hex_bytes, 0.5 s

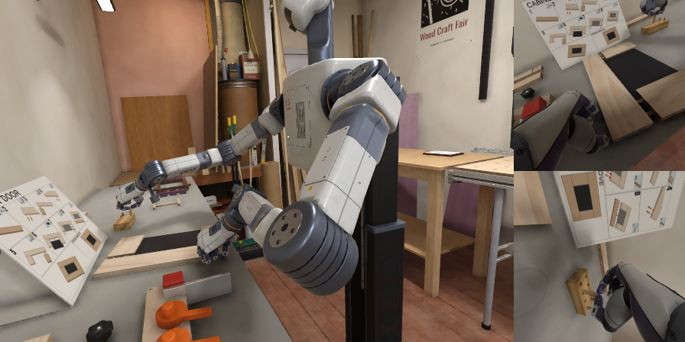R -546 303 1020, -33 73 60, -89 -2 -46, 0, tips 17 35 107, 19 53 108, 7 43 66, -10 40 59, -21 40 53. L -153 370 693, -6 94 34, 98 0 19, 18, tips 15 -23 124, 15 -70 125, 6 -43 74, -10 -40 66, -22 -39 60. Base. Camera 386, -1 18 98, 100 8 0

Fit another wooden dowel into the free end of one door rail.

B0860A5198A0C4D954FFF80080080080080080080080D7FA7F48097F77FC8087F4800800800800800800CDC800800800800800800800800800800800800800800800800800800
